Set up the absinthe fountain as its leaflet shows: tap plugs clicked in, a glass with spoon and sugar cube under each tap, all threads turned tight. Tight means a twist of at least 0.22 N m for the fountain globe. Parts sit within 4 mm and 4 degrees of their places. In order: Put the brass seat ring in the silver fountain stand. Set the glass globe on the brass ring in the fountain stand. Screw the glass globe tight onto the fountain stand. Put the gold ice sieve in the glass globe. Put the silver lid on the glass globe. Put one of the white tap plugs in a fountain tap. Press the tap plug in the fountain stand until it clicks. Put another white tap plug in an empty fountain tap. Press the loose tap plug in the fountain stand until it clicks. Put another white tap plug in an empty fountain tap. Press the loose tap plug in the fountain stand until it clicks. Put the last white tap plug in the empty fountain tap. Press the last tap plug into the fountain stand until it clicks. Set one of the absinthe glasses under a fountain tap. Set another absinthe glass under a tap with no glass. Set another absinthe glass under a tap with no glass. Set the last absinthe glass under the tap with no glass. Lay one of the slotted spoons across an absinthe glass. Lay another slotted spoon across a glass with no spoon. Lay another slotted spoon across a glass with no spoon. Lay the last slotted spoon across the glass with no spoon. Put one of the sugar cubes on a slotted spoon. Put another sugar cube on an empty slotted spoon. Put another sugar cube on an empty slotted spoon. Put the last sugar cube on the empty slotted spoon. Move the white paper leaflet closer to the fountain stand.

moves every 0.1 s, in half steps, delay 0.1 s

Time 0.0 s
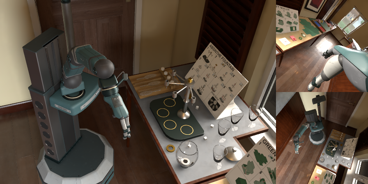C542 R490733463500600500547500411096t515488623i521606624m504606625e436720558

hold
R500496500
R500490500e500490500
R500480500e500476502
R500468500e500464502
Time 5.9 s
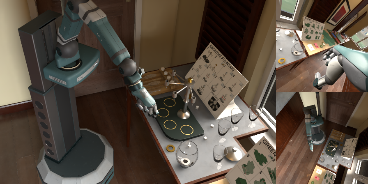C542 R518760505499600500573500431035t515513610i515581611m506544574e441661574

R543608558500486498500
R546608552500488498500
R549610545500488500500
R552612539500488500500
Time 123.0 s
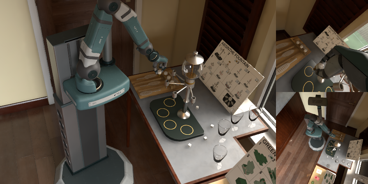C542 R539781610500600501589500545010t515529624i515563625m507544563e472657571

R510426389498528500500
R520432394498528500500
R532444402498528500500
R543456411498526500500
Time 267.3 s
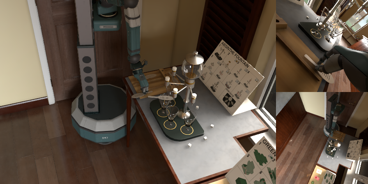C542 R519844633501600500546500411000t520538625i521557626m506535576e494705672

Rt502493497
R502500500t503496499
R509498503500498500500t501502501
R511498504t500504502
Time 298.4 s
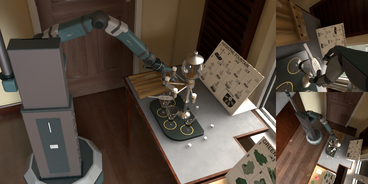C542 R558808614529587460580500560024t516520607i516573607m506544569e457702611

R449490522509504507500
R426502531511508508500m500500502
R409514538514510512500t500501500m500500501
R395524542516510514500
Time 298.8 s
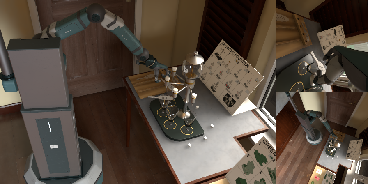C542 R545807619523591466583500556023t516520607i516574607m506543573e453693612

R389532545517512516500m500500501
R391538543517512518500
R397540540515514518500
R410540532515514518500
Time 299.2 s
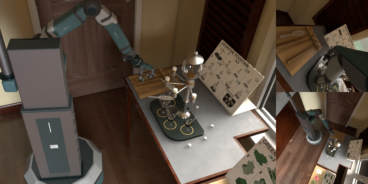C542 R520814628509596475587504549023t516521607i516574607m506543574e447686616

R426538521513516518500
R441540509511520521500
R449540500512524523500
R447542498512526523500
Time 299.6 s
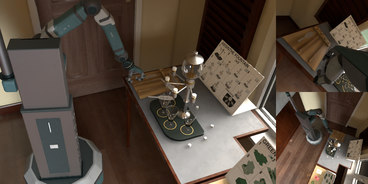C542 R504823632493599484592513537023t516521607i516574607m506543574e447687619

R443542500509524521500
R446536504507520517500
R455526507506514513500
R473514506503508508500
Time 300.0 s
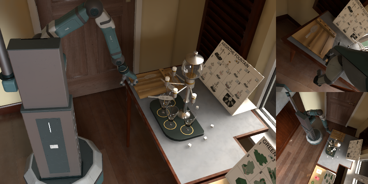C542 R492831632477597493595524522023t516521607i516574607m506543574e449690620

hold
hold
hold
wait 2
B504500497
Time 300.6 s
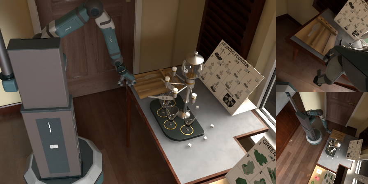C542 R490832633475597495594526520023t516521607i516574607m506543574e449690621

B510500492
B517500487
B524500482
B531499477
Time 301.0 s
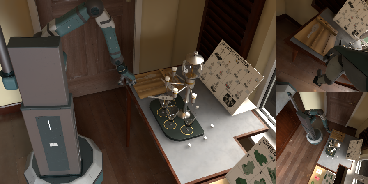C542 R491832635474597495595526517023t516521607i516574607m506543574e450690623

R500500500 B537499471
B543499468
B548499464
B553498459
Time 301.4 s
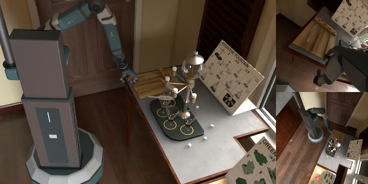C542 R493832642474597498596526508023t516521607i516574607m506543574e451690633

B558498454
B562497453
B566497449
B568497448
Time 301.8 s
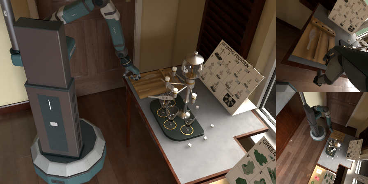C542 R498832651474597501596526495023t516521607i516574607m506543574e455690648

B569497447
R500500498 B571496445
B572496445
B571496447
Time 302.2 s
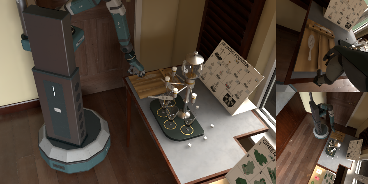C542 R506832662475597506594526479023t516521607i516574607m506543574e463690666

B570496447
B569496447
B567497450
B564497453
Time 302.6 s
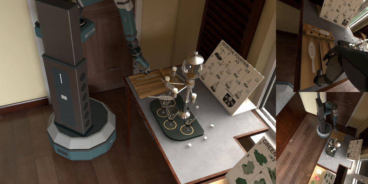C542 R515832671476597510589526463023t516521607i516574607m506543574e473690682

B559497454
B555497457
B550498462
B545498467
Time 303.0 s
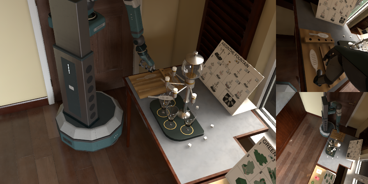C542 R524832678477597513583526451023t516521607i516574607m506543574e484690694

B540498470
B534499475
B527499481
R500500500 B520499485
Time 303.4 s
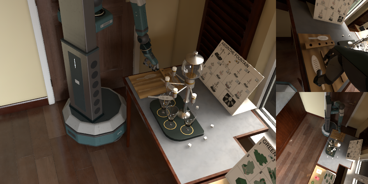C542 R530832682479597515579526444023t516521607i516574607m506543574e493690702

B514499490
R500500500 B507499495
hold
hold
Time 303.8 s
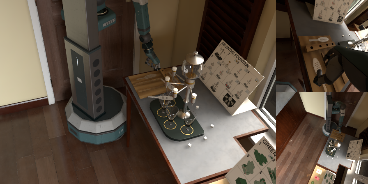C542 R533832683479597515578526442023t516521607i516574607m506543574e497690705

hold
hold
hold
hold
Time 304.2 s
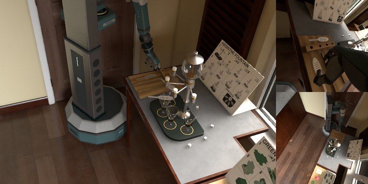C542 R532832683479597515577526442023t516521607i516574607m506543574e497690705

hold
hold
Rt499492504i499508505 B500500500
Rt499488511i498516516
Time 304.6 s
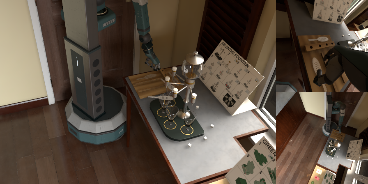C542 R532832682479597516577526442023t516521607i516574608m506543574e496690705

Rt499481516i499520516
Rt500485513
Rt501489507i501506503
hold
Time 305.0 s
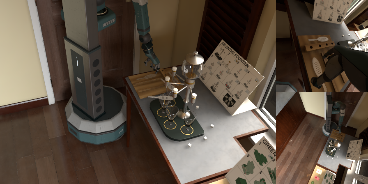C542 R532832682479597516577526442053t516501624i515595625m506543574e496690705

R500500502t500498500
Rt499499500
hold
hold
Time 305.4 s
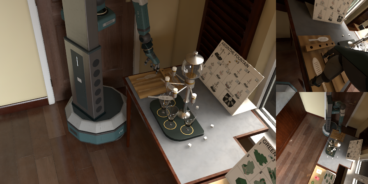C542 R532832683479597516577526442057t515497625i515596625m506543574e497690705

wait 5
R500508502
R500516502
R500522500
R500526500
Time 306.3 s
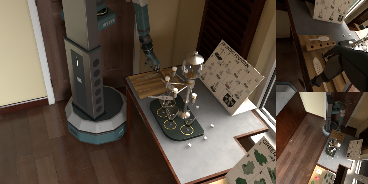C542 R532835683479597516577526442057t515497625i515596625m506543574e497692704

R500524500
R500518500
R500512500
R500510500
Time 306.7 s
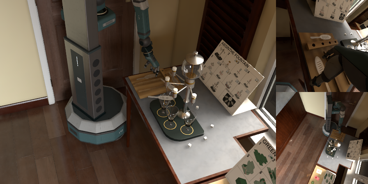C542 R532839683479597516577526442057t515497625i515596625m506543574e499696703

R500508500
R500506500
hold
hold
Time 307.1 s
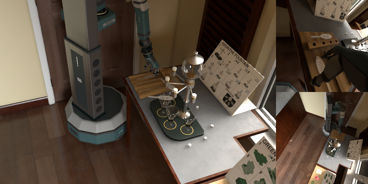C542 R532841683479597516577526442057t515497625i515596625m506543574e500698702

R498500502
R495500507500498500500
R494500513
R491500518500498500500i500499500
R489500522500496500500
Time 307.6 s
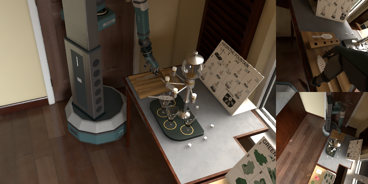C542 R531841685479597515578526443057t515497625i515596625m506543574e500697703

R488500526
R489500524500498500500
R491500520500498500500
R492500515
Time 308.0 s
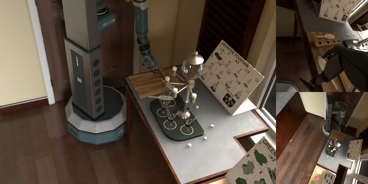C542 R529841690479597515579525445057t515497625i515596625m506543574e501696704

R496500511500498500500
R499502506
Ri500501500
hold
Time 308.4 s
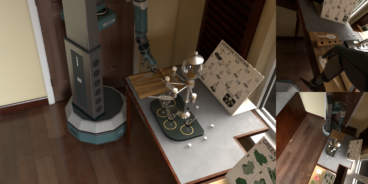C542 R528841691479597514580525445057t515497625i515596625m506543574e501696705

hold
R500490500t500507499i500491495
R500480498t500511492i500488490
R501472496t500511490i501486484
R503468495t500512484i501489487
